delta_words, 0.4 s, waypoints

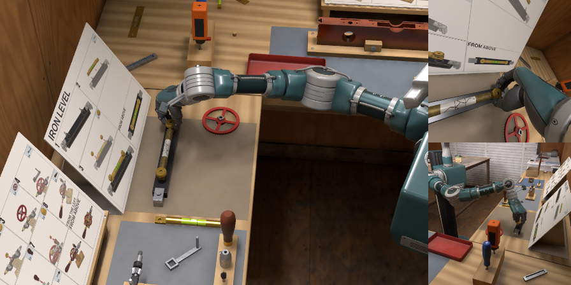R -134 1366 1330, 0 100 -1, -69 1 73, 22, tips 13 28 125, 24 66 126, 6 65 125, -10 40 66, -22 39 59. Base. Camera 1426, -1 74 68, 100 1 0

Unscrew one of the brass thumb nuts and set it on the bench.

R left 1 tipaway 1 ccw 10 close 17t505519494i499492497m500492497r500500497l501500497 B499500500
